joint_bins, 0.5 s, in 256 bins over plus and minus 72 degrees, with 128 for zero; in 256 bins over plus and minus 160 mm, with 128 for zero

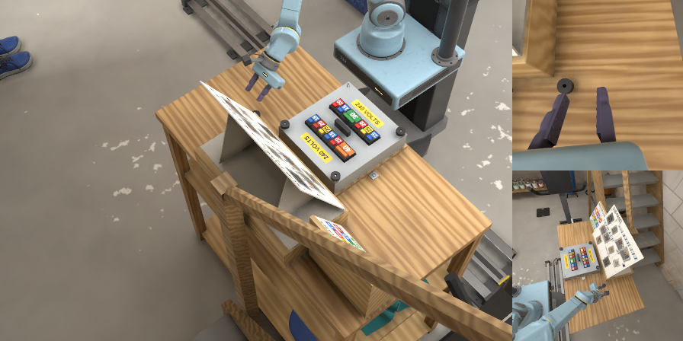R joints 37 30 42 128 42 -27 131, 588 -22 62, 73 1 -68, 12 -99 11, 40. Torso joints 452. Base. Camera 1253 1090 1613, -27 -47 -84, -81 59 -6

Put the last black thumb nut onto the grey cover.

113 124 111 122 141 144 111 140 128 128 128 128
